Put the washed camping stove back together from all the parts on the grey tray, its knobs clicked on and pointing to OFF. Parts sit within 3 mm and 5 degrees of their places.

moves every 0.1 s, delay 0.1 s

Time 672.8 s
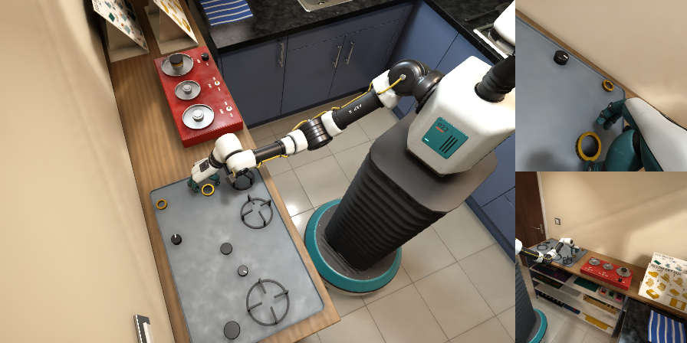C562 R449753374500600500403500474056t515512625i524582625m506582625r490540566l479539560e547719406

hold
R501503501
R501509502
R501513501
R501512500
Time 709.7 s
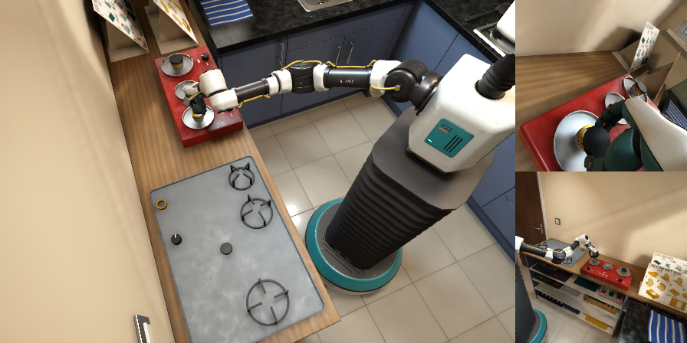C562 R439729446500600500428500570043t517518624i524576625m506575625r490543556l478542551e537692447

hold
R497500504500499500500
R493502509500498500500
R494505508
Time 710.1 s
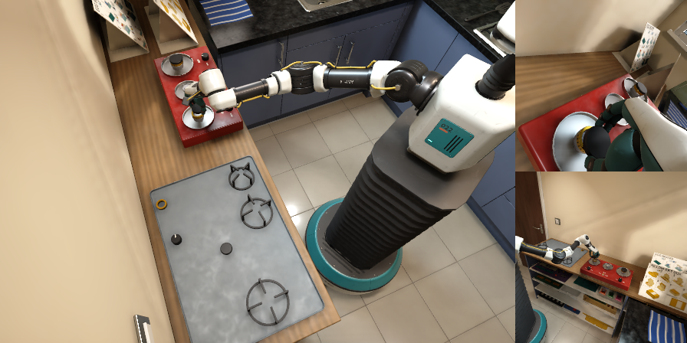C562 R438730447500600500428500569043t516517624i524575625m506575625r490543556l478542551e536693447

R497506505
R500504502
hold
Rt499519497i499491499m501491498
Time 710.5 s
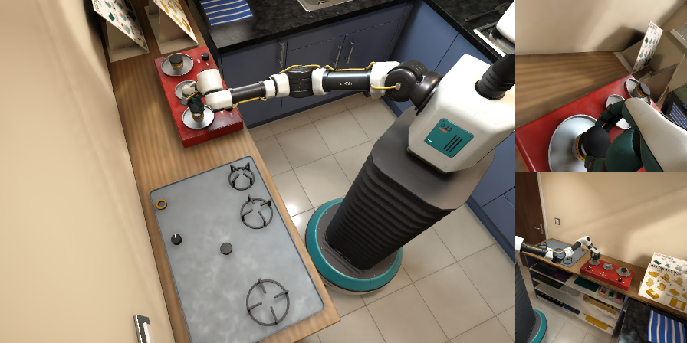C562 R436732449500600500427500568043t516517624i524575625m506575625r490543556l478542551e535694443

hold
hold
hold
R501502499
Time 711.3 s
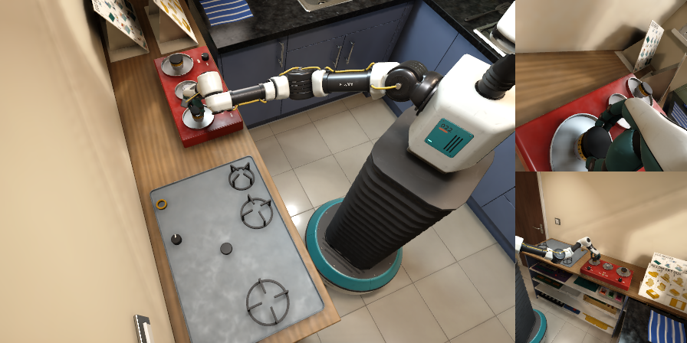C562 R436735449500600500427500568043t514517624i524575626m507576626r490543556l478542551e535695442

R502502500
R502502499
R503502499
hold
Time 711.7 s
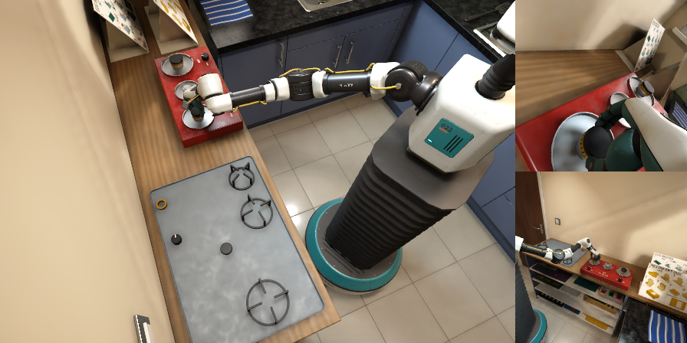C562 R436737449500600500427500568043t515517624i524575626m507576626r490543556l478542551e536696442

hold
R502498500
hold
R502497499t503519496
R502490499
R502483499
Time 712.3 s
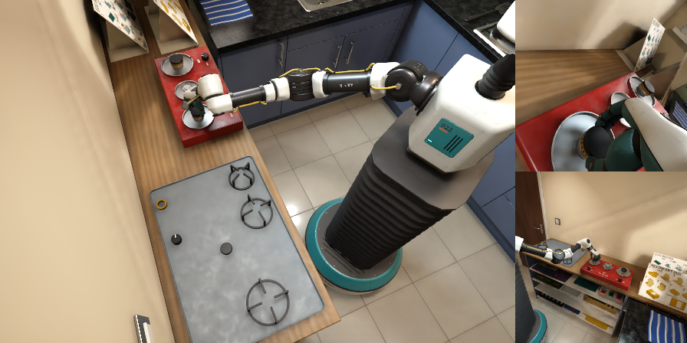C562 R436737449500600500427500568043t515517624i524575626m507576626r490543556l478542551e536696442

R502479500
R503480500
R502489500
R502500500
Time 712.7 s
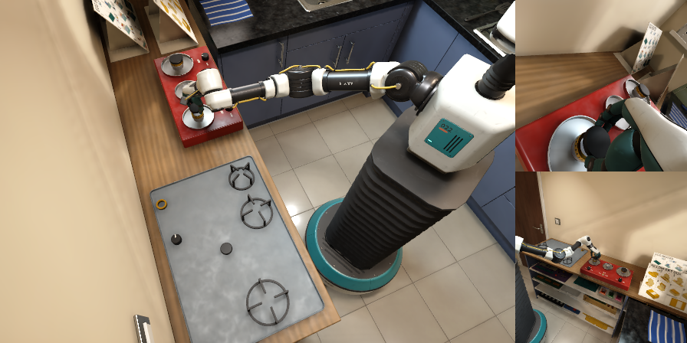C562 R436731449500600500427500568043t516517624i524576626m507576626r490543556l478542551e535693443

R502505500
R502503499
hold
hold
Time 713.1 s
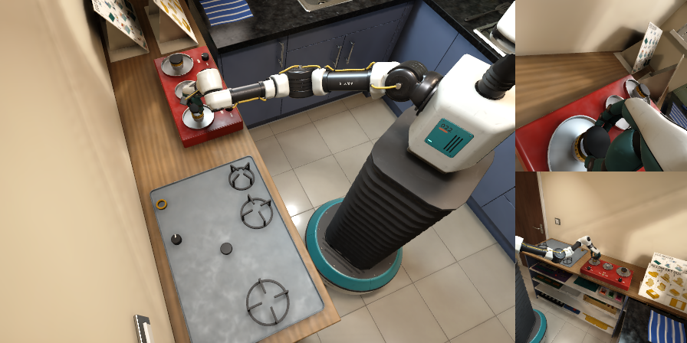C562 R436732449500600500427500569043t516517624i524576626m507576626r490543556l478542551e535694443

hold
hold
R503498500
Rt500518496
hold
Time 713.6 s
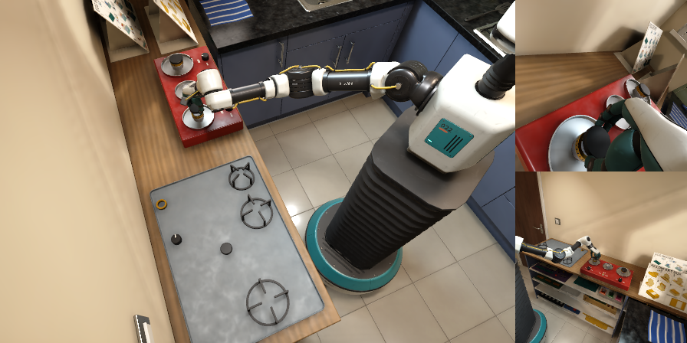C562 R436732449500600500427500569043t516517624i524576626m507576626r490543556l478542551e535694443

hold
R503501500
R503505500
R502506500
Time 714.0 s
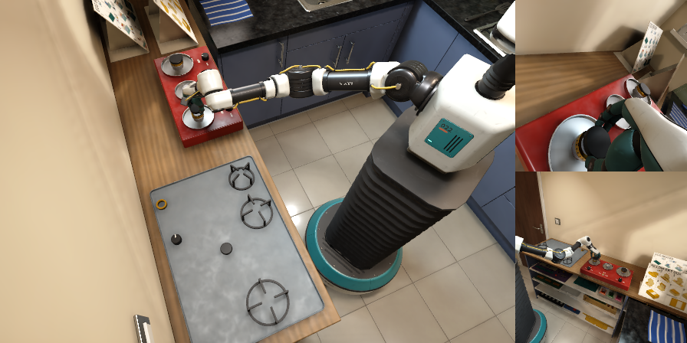C562 R436733449500600500427500569043t516517624i524576626m507576626r490543556l478542551e535694443

R502505499
R502503499
R502503500
R502502500
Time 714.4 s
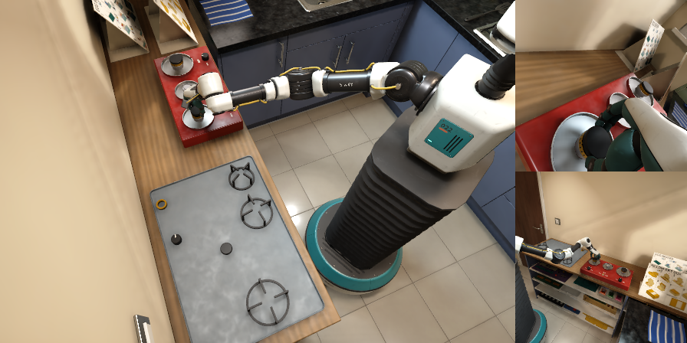C562 R436736449500600500427500568043t516517624i524576626m507576626r490543556l478542551e536695442

R502501500
R502500500
hold
hold
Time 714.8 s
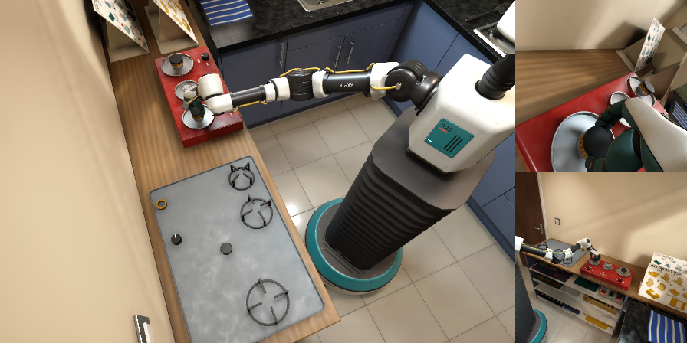C562 R436737449500600500427500568043t516517624i524576626m507576626r490543556l478542551e536696442

hold
Rt501509499i500495499m500495499
Rt501500500i500499500m500499500
Rt500498500i500502500m500502500
Rt500497500i500505500m500505500
Rt499496500i500507500m500507500r500499502l500499501
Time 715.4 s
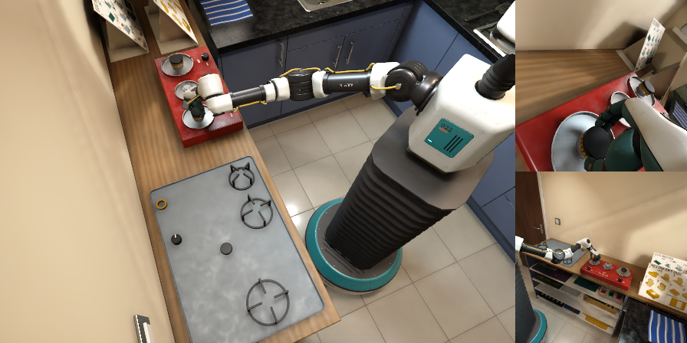C562 R436737449500600500427500568046t516515624i524576626m507576626r490543556l478542551e536696442

Rt499496500i500505500m500505500r500497503l501498505
Rt499498500i500502500m500502500r500498506l500499503
Rr500499504l501498505
R503492499i500499500l500499504
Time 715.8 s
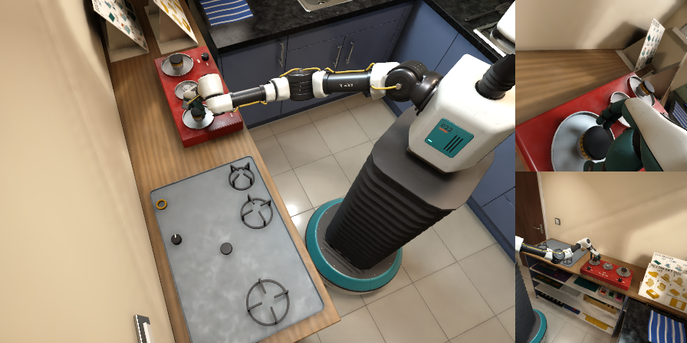C562 R436737449500600500427500568056t515511624i524583626m507583626r490540559l478541554e536696442

R503482498500499500500r500500502
R506476489500496501500t500512500i500489500m500487500r500500504l500500503
R512479473501490501500i500488500r500500504
R517485459501485501500t500511500i500487499m500487499
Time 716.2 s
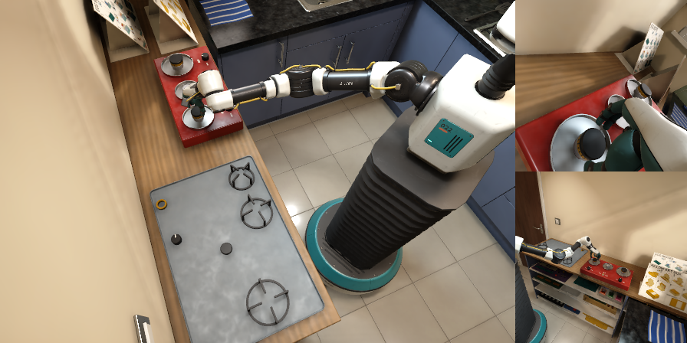C562 R436732447500600500425500567051t515514624i524579626m507580626r490540563l478539559e536694445

R519492452501483501500t500510500
R520497450501483502500t500508500i500494500m500494500
R521500450500482502500t500503500i500496500
R521501452500482501500t500501500i499500500m499499500
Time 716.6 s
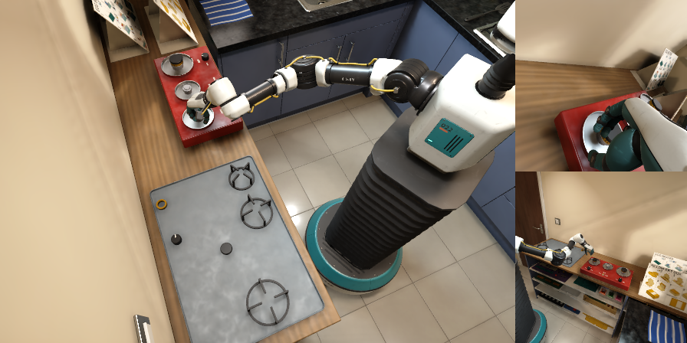C562 R444728429497600502412496548024t515528625i524566625m507566625r490540566l478539560e540691453

R522501453500482501500t501507498i499497499m499496498r500500499l501500499
R523502453500482502500t500503499i500498500m500497499r499500500
R525503454500482502500t501508498i500495499m500495499r500500498l500500498
R526503455500482502500t501512496i499493498m500494498r500500497l500500497
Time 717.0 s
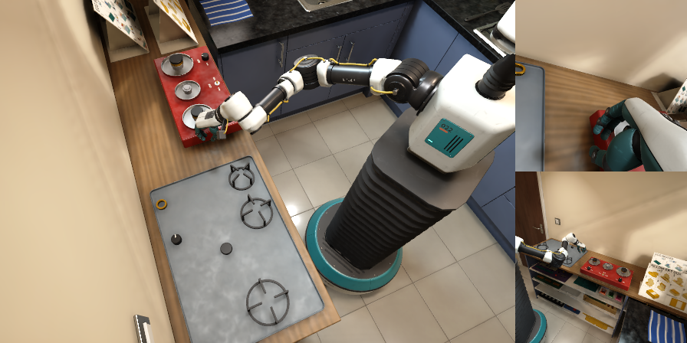C562 R453729409494600502403494523015t516533623i523563625m506562624r490540565l479539559e542694454

R528504456500482502500t499497501i500501501m500502501r500500501l500500501
R529505456500482502500
R530506457500483502500t499491503m500505502r500500502l500500502
R531507459499483502500
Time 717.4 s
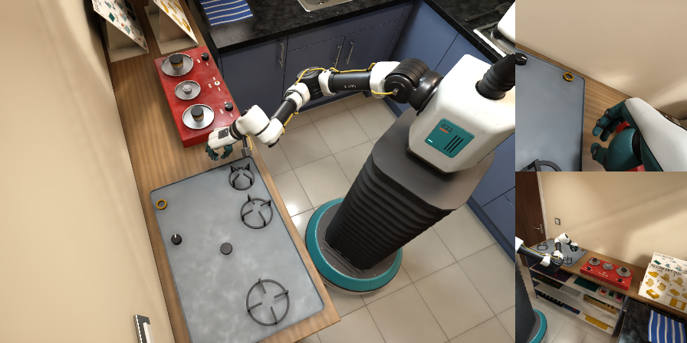C562 R464732390490600500401490497013t515534623i523562625m506561625r490540565l479539559e547705450

R533507460499482502500
R535508461499482502500
R535508461499483501500
R533508464499484501500
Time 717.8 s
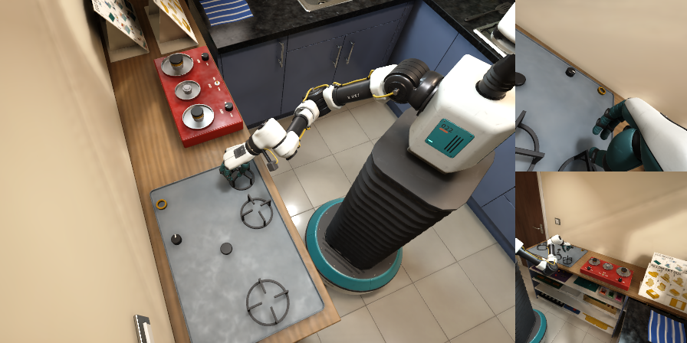C562 R478735373488599496405487471018t515530625i524563626m506563625r490540566l478539560e554719441

R530508467499485501500
R523510476500489501500
R514511485500493501500
R506509493
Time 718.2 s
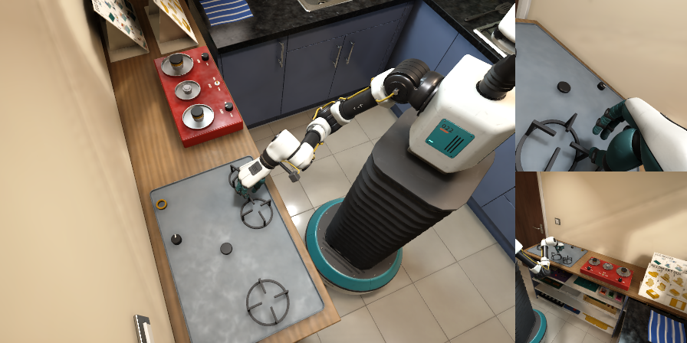C562 R490739360487599493413485453018t515530625i524563626m506563625r490540566l478539560e564730430

R502504498500499500500
hold
hold
hold
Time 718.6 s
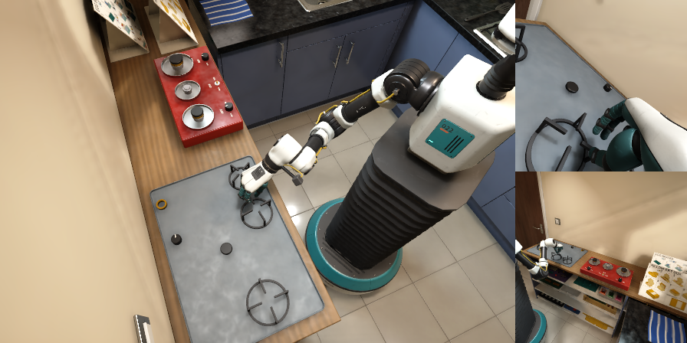C562 R491742358487599493415485450018t515530625i524563626m506563625r490540566l478539560e567732428

hold
hold
R500499499
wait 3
R501505499
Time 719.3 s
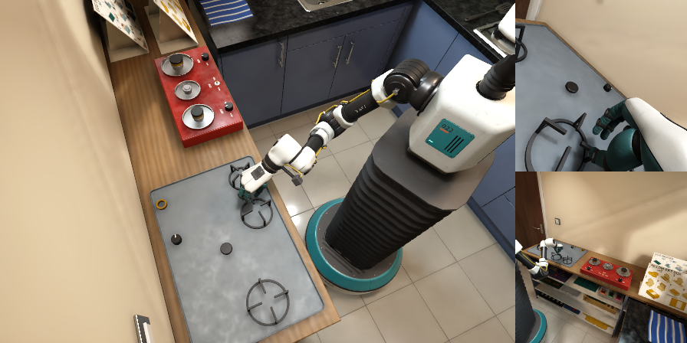C562 R491742358487599493415485450018t515530625i524563626m506563625r490540566l478539560e567732428

R501511499
R501514499
R501512499
R501509499
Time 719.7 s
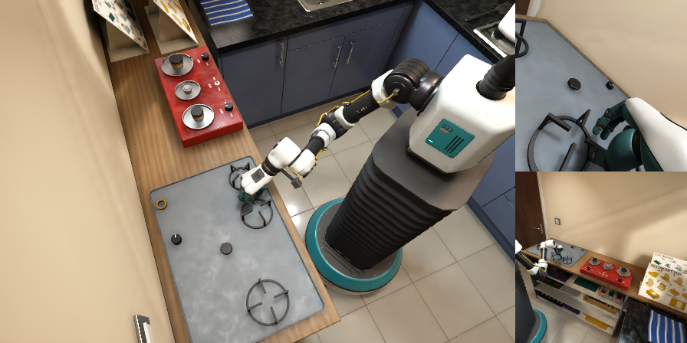C562 R491747358487599493415485450018t515530625i524563626m506563625r490540566l478539560e569733428

R501506499
R501503500
hold
hold
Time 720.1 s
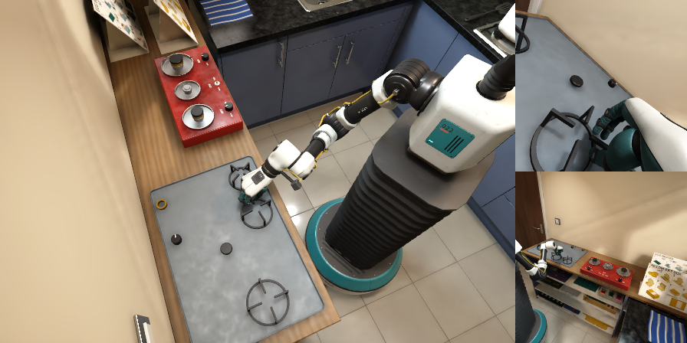C562 R491750358487599493415485450018t515530625i524563626m506563625r490540566l478539560e571734427

Rt500506500i500494500m500495500
hold
Rt500506500i500493500m500495500
Rt500505500i500493500m500495500
Rt500505500i500493500m500495500
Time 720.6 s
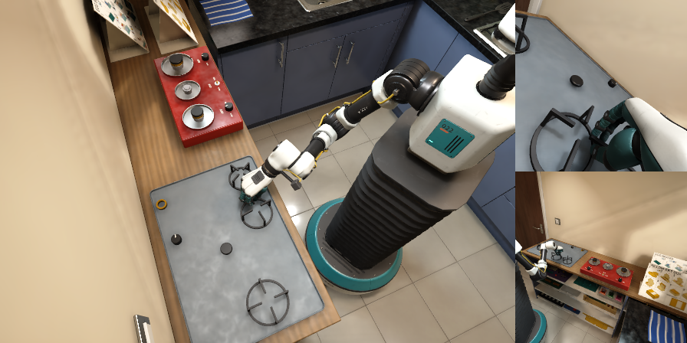C562 R491750358487599493415485450007t515536625i524557626m506558625r490540566l478539560e571734428

Rt500502500i500498499m500494500
R501499499t501511496i498491496m500495497
Rt504534483i495481491m499486491r500500498l501500498
Rt508551465i492474485m498478484r500500497
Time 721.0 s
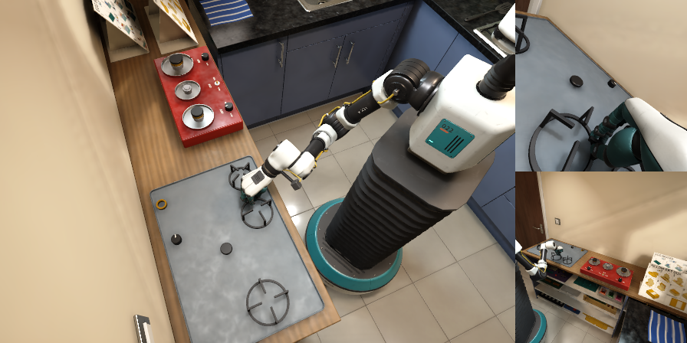C562 R491749358487599493415485450002t515536625i524553626m506554626r490540566l478539560e571734428

Rt510555458i492471482m497477483r500500497l501500497
Ri492470482m497476483r500500497
Rt511553460m497475483r500500497l501500498
Rr500500497l500500498
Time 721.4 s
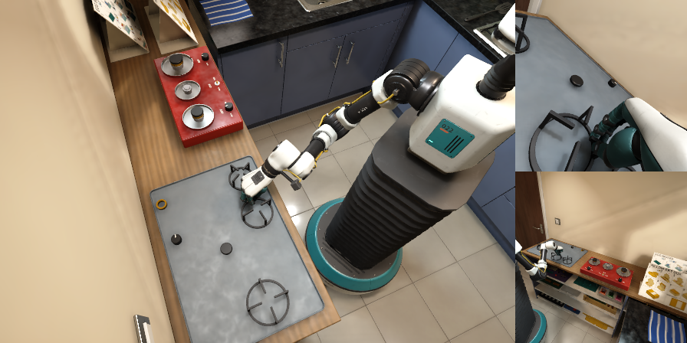C562 R491750358487599493415485450000t514539624i524552626m506554625r490540562l479539557e571734427

hold
Rm497474482r500501497l500500498
R501496499
R501487500r500501498l500501498
R500474502499501500500
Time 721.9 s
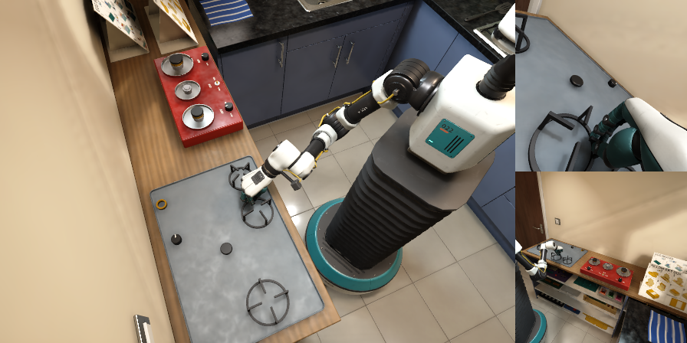C562 R491750358487599493415485450000t514539624i524552626m507554625r490541558l479539554e571734427

R496462509499507500500r499501498l500501498
R492455516499513500500
R490461522498517499500
R489471524498519499500r500502499l500501499
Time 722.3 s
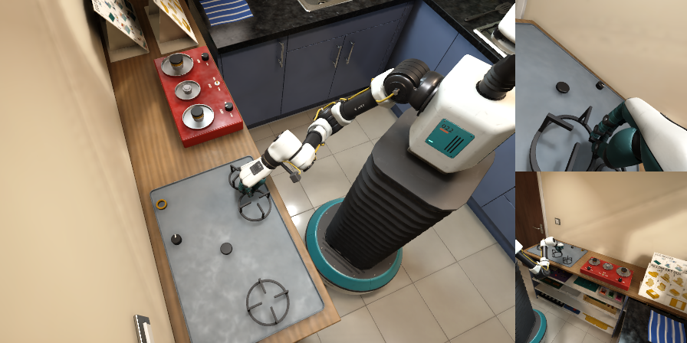C562 R489736362486599493410484459000t514539624i524552626m507554625r490542556l478541551e563729431

R488481525498520500500
R488487525498519500500
R488491526498519500500
R487491526498519500500
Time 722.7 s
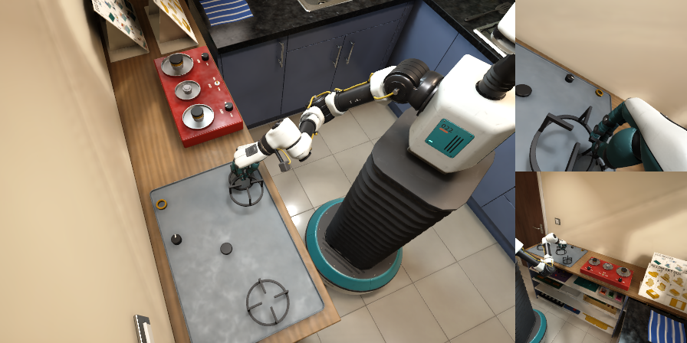C562 R484728373485599493402484486000t514539624i524552626m507554625r490543555l478542551e556721439

R487491527498520500500
R487490527498520501500
R487490528499519501500
R486490529499519500500
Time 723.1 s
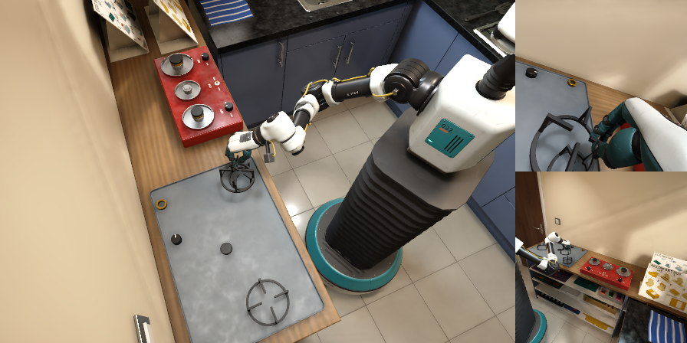C562 R478725385483598495402484514000t514539624i524552626m507554625r490543555l478542551e551712446

R486491529499520500500
R485491530500520500500
R484490531500519500500
R483490533500519501500
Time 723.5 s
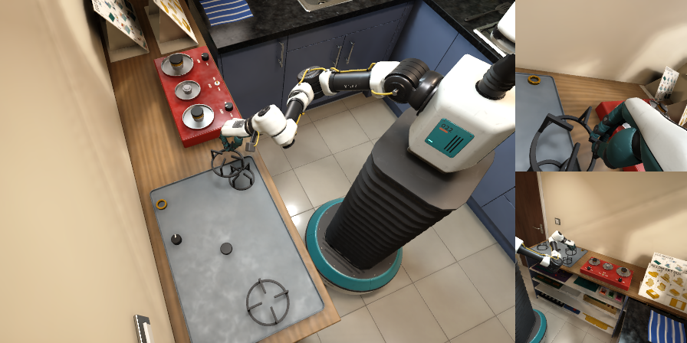C562 R471722398482598499410484542000t514539624i524552626m507554625r490543555l478542551e546703452

R482491536501520501500
R481491539501520500500
R480491540500519500500
R478490544500519500500
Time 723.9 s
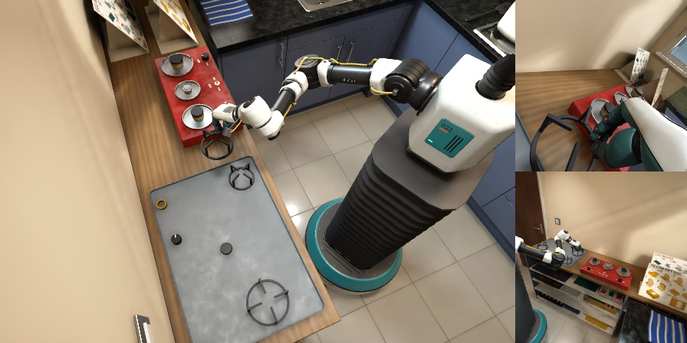C562 R463719414483598504426484565000t514539624i524552626m507554625r490543555l478542551e542692456

R477492546500519500500
R476494548500518501500t512553459
R476498548500516501500
R477502547501515500500
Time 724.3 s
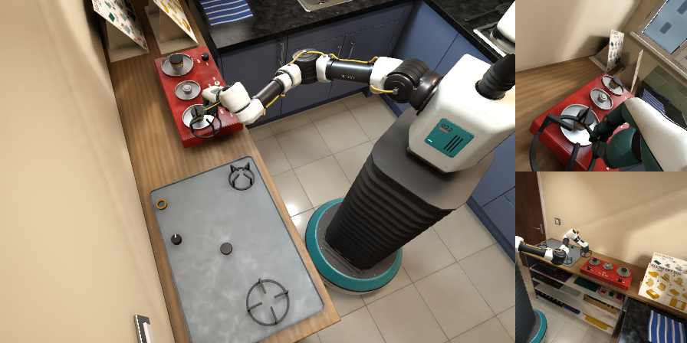C562 R453717433484598508447485583000t514539624i524552626m507554625r490543555l478542551e540688455

R482512538501512500500
R488520525501508501500
R494520513501504501500
R499516503
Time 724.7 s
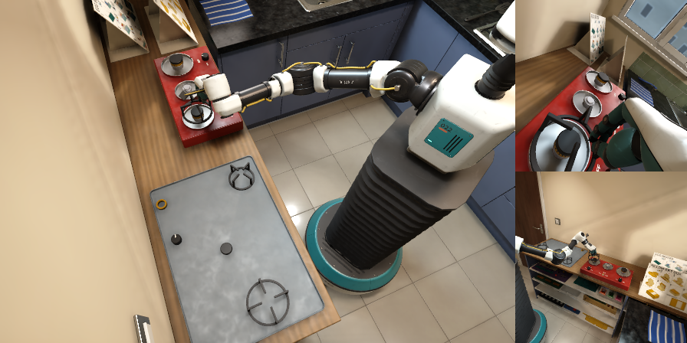C562 R444722450487598511462485591000t515539624i524552626m507554625r490543555l478542551e537694446

R502508499
hold
hold
hold
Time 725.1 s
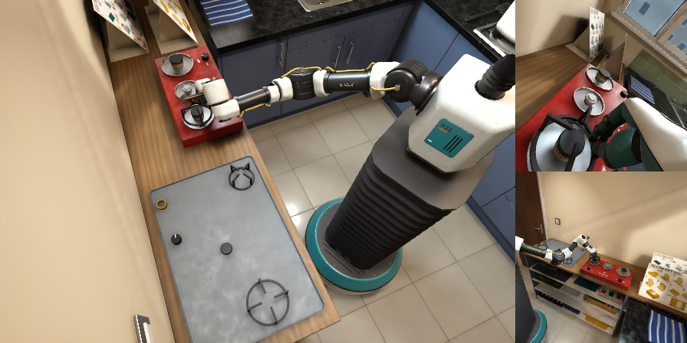C562 R443727451487598512463484592000t515539624i524552626m507554625r490543555l478542551e537697444

R501501501500504500500
R501505501500507498500
R501507499
R501505498
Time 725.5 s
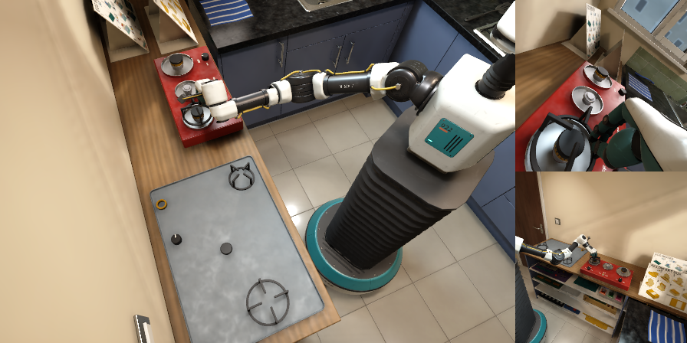C562 R443728452488599512468485593000t515539624i524552626m507554625r490543555l478542551e536699440

R502504500
R502503500
R502503500
R502503499
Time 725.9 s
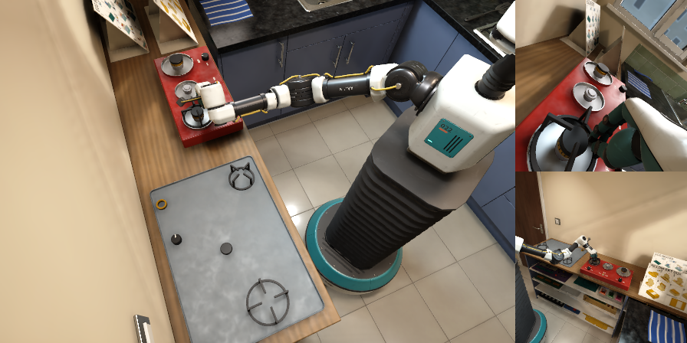C562 R443731452489599513469485594000t515539624i524552626m507554625r490543555l478542551e536700438

R502504499
R502504500
hold
hold
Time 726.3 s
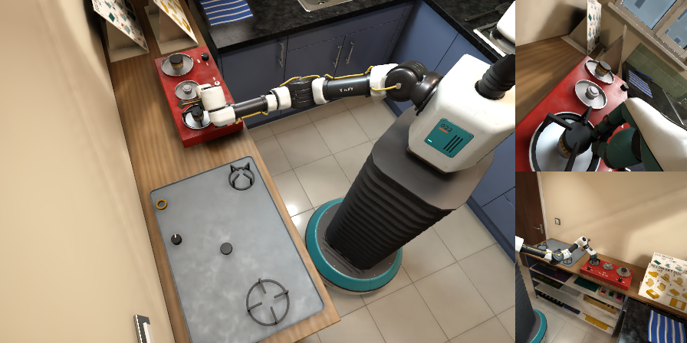C562 R443734452489599513469485594000t515539624i524552626m507554625r490543555l478542551e536701437

hold
hold
R502500499t509543474i492476488m498480488
Rt503517494i498491497m499493497
Rt500499500i500501500m500501500
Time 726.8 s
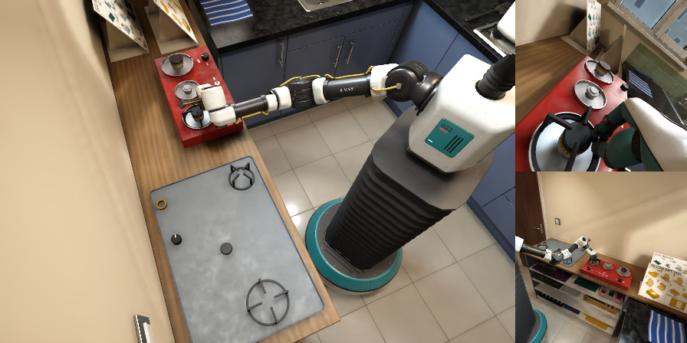C562 R443734452489599513469485594000t515539624i525553626m506554625r490543555l478542551e536701437

Rt499497500i500503500m500503500
R501500500t499496499i499505499m500504499
Rt500492499i500512499m500510499r500498504l501499504
Ri499508499m500507500l500499503
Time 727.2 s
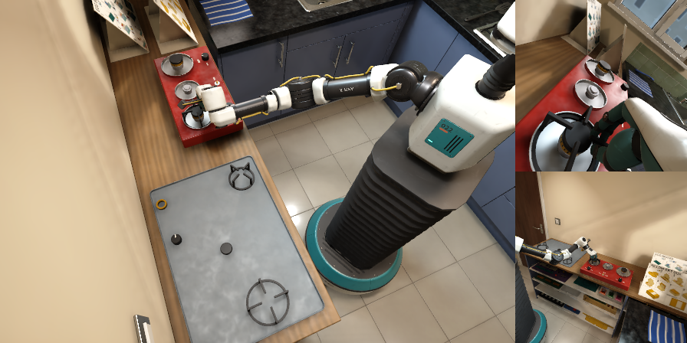C562 R443734452489599512469485594008t515535624i525557626m506558625r490543556l478542551e537701437

Rt500497501i499504500m500502501r500498507l501498505
R502496499t500501501i499499500r500500504l500499503
R502490500r500500502l500500503
R503482500499500500500r500500502l500500503
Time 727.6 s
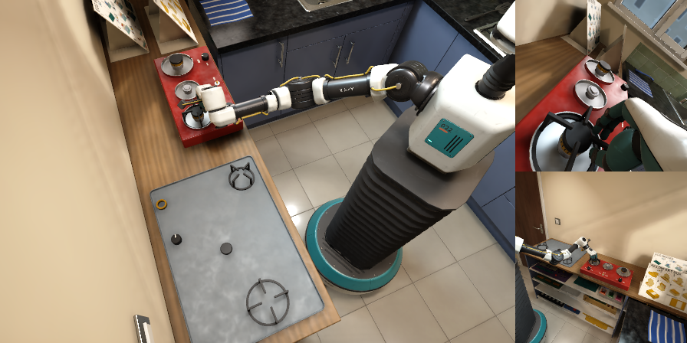C562 R443734452489599512469485594017t515531624i524563626m506562625r490541562l478540556e537701437

R506477498497498498500r500500502l501500502
R509476496495496496500t500494500i500505500m500506500r500500502
R510483495494494494500t500484500i500515500m500516500r500500502l501500501
R511493494494494494500
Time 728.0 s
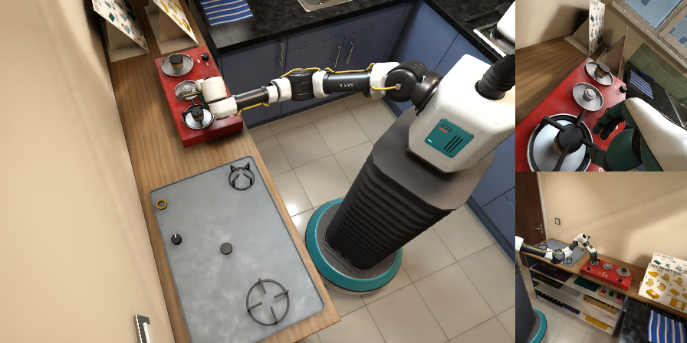C562 R445725451492599507465490593022t515528625i524565626m506565625r490541564l479540558e536696442

R510499494495495495500r500499501l500499501
R508499496496496496500i500503500
R505499497
R503498499499499499500
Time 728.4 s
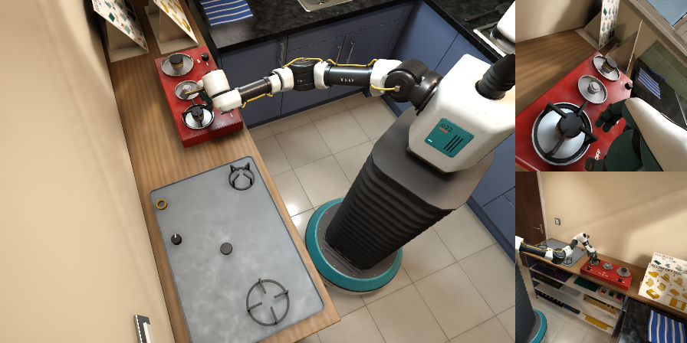C562 R449725448499600500458499591047t515516625i524577626m506578625r490540566l479539560e537691449

hold
hold
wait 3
R503498500
hold
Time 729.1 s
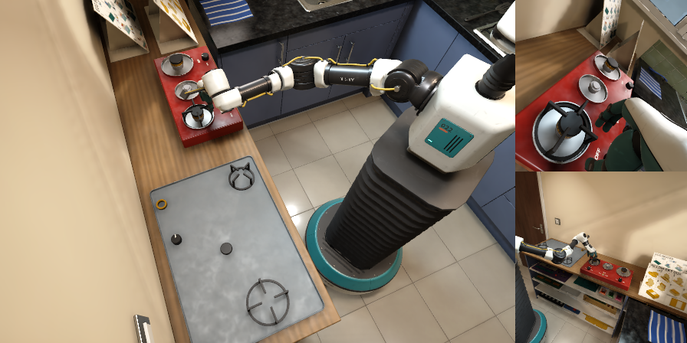C562 R449725448500600500457500591047t515515624i524577626m506578625r490540566l479539560e537690450

hold
hold
B502499504
B507495516
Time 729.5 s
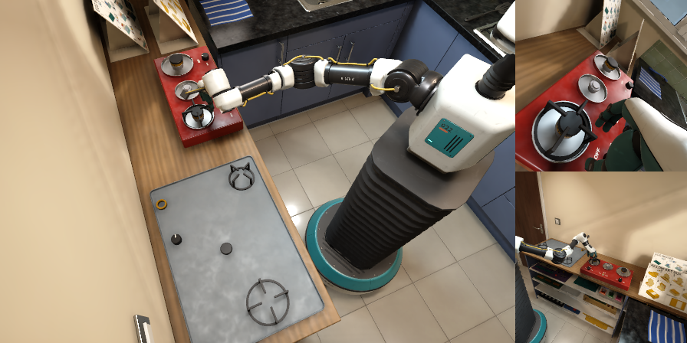C562 R449725449500600500457500591047t515515625i524577626m506578625r490540566l479539560e538689451

B515491533
B523486549
B528483561
B531482567
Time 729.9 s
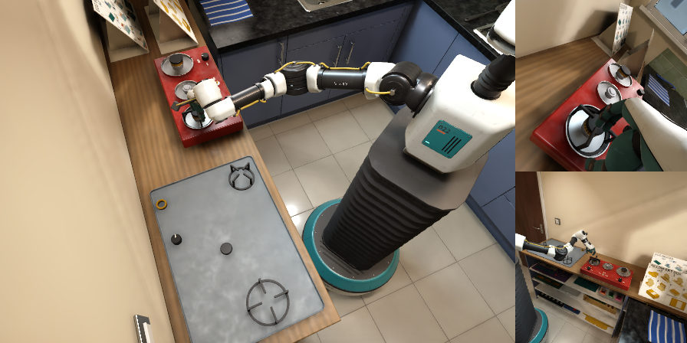C562 R438724431499600499450500586047t515515624i524577626m506578625r490540566l479539560e525690439

B531482568
B529483563
R505496500 B524486552
B518490539
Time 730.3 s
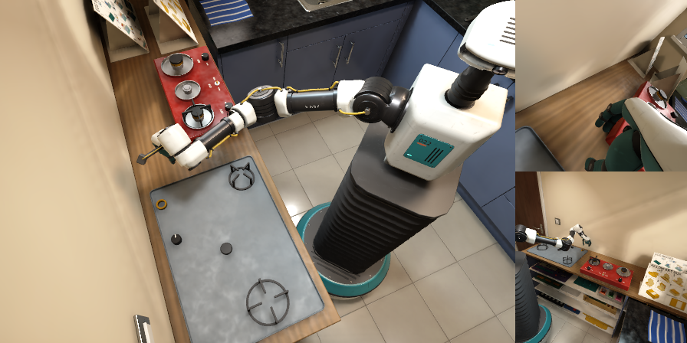C562 R416726385500600500434500575047t515515625i524577626m506578625r490540566l479539560e501689413

B509495521
hold
hold
hold
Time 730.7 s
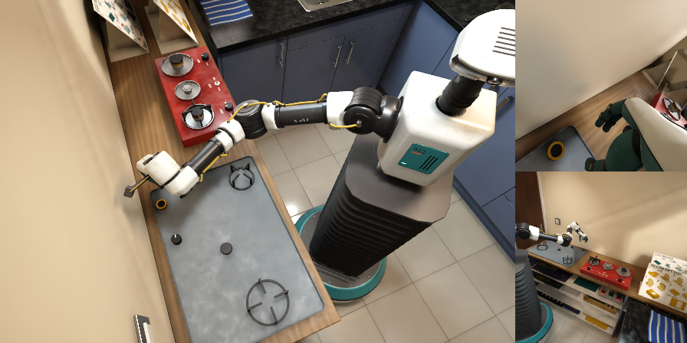C562 R411726366500600500428500570047t515515625i524577626m506578625r490540566l479539560e494689401

hold
hold
hold
hold
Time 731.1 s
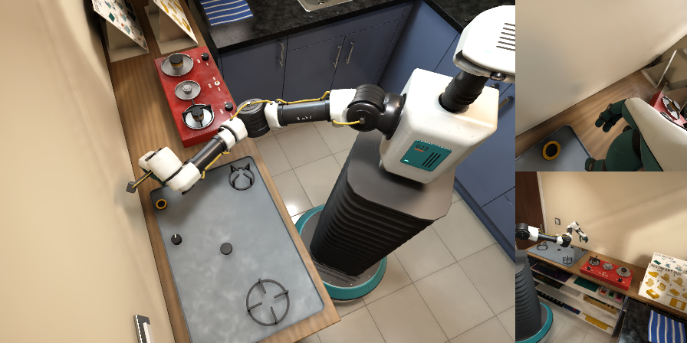C562 R412725368500600500428500570047t515515625i524577626m506578625r490540566l479539560e494690401

hold
hold
hold
R500509497500499500500
